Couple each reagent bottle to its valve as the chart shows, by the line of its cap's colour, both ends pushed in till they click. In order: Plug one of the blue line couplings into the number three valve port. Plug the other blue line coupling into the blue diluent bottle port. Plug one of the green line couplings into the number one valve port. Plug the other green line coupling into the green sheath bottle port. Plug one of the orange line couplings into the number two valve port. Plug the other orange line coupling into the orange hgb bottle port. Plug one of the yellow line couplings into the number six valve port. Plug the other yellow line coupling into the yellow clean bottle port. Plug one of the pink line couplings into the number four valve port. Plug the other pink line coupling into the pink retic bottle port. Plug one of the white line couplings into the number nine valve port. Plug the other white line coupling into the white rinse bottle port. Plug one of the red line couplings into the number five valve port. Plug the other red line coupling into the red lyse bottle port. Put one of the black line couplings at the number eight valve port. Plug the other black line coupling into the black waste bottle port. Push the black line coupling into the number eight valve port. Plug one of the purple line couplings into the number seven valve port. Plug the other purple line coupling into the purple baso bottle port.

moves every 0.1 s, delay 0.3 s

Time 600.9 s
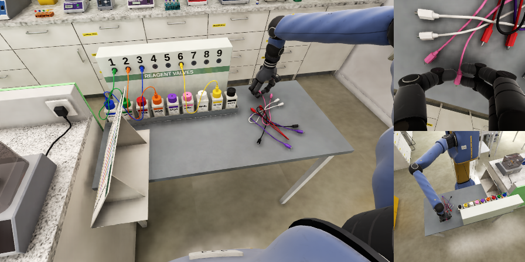C550 R591671457500600500410500457006t500483658i515511660m485513660e632545363

R499496499
R499494499
R500490498
R500484497
R499478495
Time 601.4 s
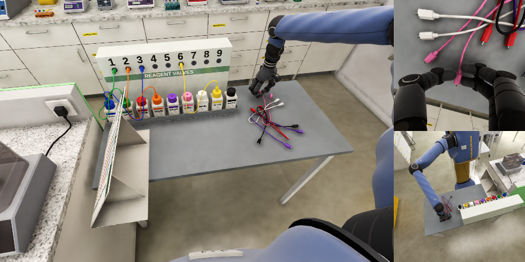C550 R591670457500600500410500457006t500483658i515511660m485513660e632545363

R498473492
R499471489
R499471486t500509496i500492496m500491496
R500469484500500501500t500510495i500491495m500490495e513489489
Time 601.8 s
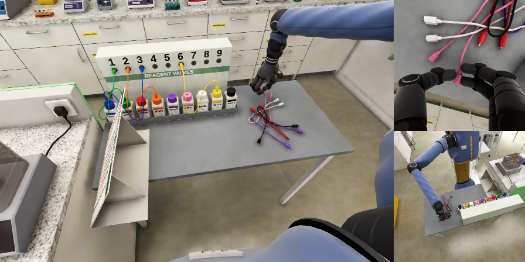C550 R591663456500600501410500457006t500483658i515511660m485513660e634542361

R499466482501500503500t500512494i500490495m500489495e518487484
R500463478502501505500i500490494m500489494
R500461475502501506500
R500460473502501507500t500512493
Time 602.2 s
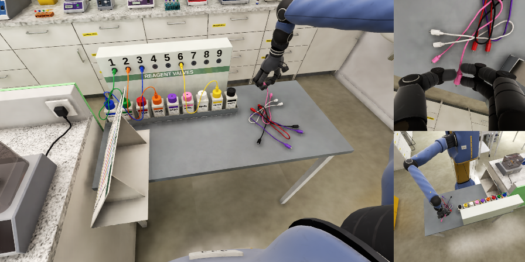C550 R591651450499600502410500457005t500484658i515511660m485512660e640537356

R500461471503501507500
R500460470503501508500
R499459470503501508500e528501467
R499459472503501507500e525500468
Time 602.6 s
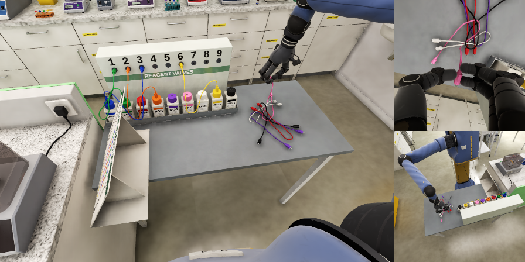C550 R591632437489599508409493458005t500484658i515510660m485512661e657533339

R499459474503502508500e523504469
R499458477503502509500e522507469
R500454479504502509500e521506468
R500451482504503510500e520506468
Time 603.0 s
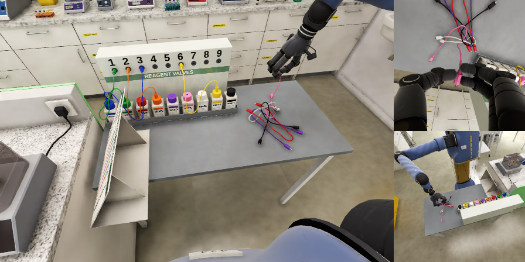C550 R590616427479597514410487459005t500484658i515510660m485512661e667533328

R500447484505503512500
R500446487506503512500
R500448490506504511500
R499452494505504509500
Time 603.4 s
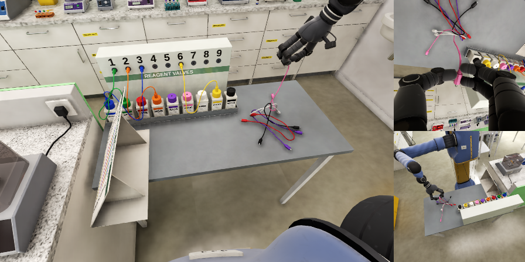C550 R590596419467592522411477462005t500484658i515510660m485512661e676535313

R499459496504503507500
R498466498503502505500
R499471498503501503500
R498473498503501502500t500511494i500491496m500490495
